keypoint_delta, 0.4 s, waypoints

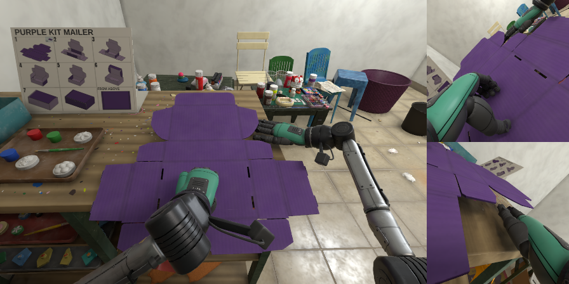R 177 438 492, -39 88 26, -75 -47 47, 30, tips 55 104 74, 27 144 97, 4 154 102, -18 145 97, -40 121 88. L -12 388 262, -1 96 29, -15 28 -95, 60, tips 15 -9 124, 21 -85 125, 4 -84 126, -12 -85 122, -28 -87 109. Base. Head -2 26. Camera 1205, 0 64 77, 100 -1 0

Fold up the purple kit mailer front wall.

R456495511485492515487491497t500500500i500500500m500500500r500500500l499502497 L499499520499497459500518472t499499501i500500500m500498500r500500500l500500500 B500500500
